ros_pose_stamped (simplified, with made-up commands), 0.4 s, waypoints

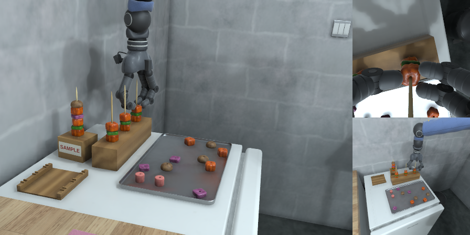R 840 -320 108, -1 -1 -100, -47 -88 2, 18, tips 0 -22 159, 15 19 160, -15 17 160. Base. Camera 625 708 419, 8 -95 -31, -99 -11 6
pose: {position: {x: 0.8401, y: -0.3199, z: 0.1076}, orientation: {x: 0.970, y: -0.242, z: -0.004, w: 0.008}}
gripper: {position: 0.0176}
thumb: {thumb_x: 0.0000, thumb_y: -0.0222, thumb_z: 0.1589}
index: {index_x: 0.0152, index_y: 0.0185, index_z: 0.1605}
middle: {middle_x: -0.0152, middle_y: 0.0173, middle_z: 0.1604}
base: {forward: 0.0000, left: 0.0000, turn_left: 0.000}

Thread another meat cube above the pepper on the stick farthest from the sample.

pose: {position: {x: 0.8400, y: -0.3202, z: 0.1079}, orientation: {x: 0.970, y: -0.242, z: -0.004, w: 0.008}}
gripper: {position: 0.0180}
thumb: {thumb_x: 0.0000, thumb_y: -0.0232, thumb_z: 0.1588}
index: {index_x: 0.0152, index_y: 0.0195, index_z: 0.1605}
middle: {middle_x: -0.0152, middle_y: 0.0183, middle_z: 0.1604}
